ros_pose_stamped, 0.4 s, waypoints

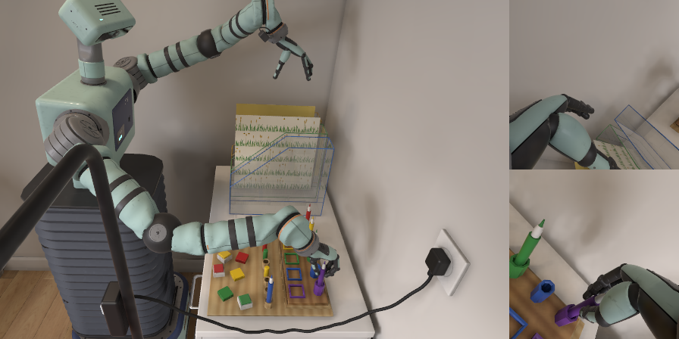R 672 -370 105, 5 1 -100, 100 0 5, 8, tips 12 29 105, 20 49 106, 5 50 105. L 601 36 490, 0 0 -100, -100 0 0, 81, tips 13 10 103, 18 -89 104, 3 -90 105. Camera 444 -965 799, 5 84 -54, 100 -3 5
right_pose: {position: {x: 0.6721, y: -0.3700, z: 0.1051}, orientation: {x: 0.707, y: 0.707, z: 0.021, w: 0.017}}
right_gripper: {position: 0.0081}
right_thumb: {thumb_x: 0.0124, thumb_y: 0.0286, thumb_z: 0.1049}
right_index: {index_x: 0.0204, index_y: 0.0491, index_z: 0.1055}
right_middle: {middle_x: 0.0051, middle_y: 0.0496, middle_z: 0.1054}
left_pose: {position: {x: 0.6009, y: 0.0361, z: 0.4898}, orientation: {x: -0.707, y: 0.707, z: 0.000, w: 0.001}}
left_gripper: {position: 0.0806}
left_thumb: {thumb_x: 0.0127, thumb_y: 0.0103, thumb_z: 0.1033}
left_index: {index_x: 0.0178, index_y: -0.0891, index_z: 0.1043}
left_middle: {middle_x: 0.0034, middle_y: -0.0895, middle_z: 0.1052}

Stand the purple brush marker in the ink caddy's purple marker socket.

right_pose: {position: {x: 0.6719, y: -0.3701, z: 0.1041}, orientation: {x: 0.707, y: 0.707, z: 0.020, w: 0.016}}
right_gripper: {position: 0.0162}
right_thumb: {thumb_x: 0.0123, thumb_y: 0.0241, thumb_z: 0.1049}
right_index: {index_x: 0.0203, index_y: 0.0548, index_z: 0.1055}
right_middle: {middle_x: 0.0051, middle_y: 0.0550, middle_z: 0.1053}
left_pose: {position: {x: 0.6014, y: 0.0358, z: 0.4894}, orientation: {x: -0.707, y: 0.707, z: 0.000, w: 0.001}}
